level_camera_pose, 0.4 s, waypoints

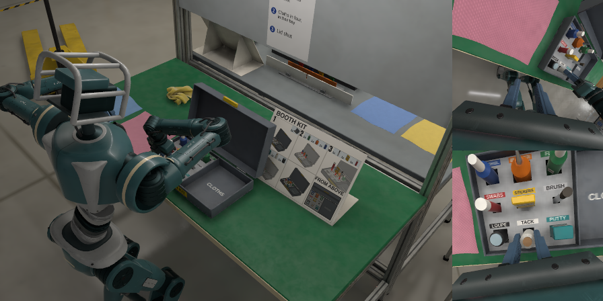R -229 1209 1363, 16 96 21, 77 1 -64, 26. L -473 1110 1504, 41 88 -24, 77 -47 -43, 30. Base. Camera 2094, 1 65 76, 100 -1 0
R443802591516596521577501436026 L382778626541588476577453457030 B500500500

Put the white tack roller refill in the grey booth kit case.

R443804591516596521577501436023
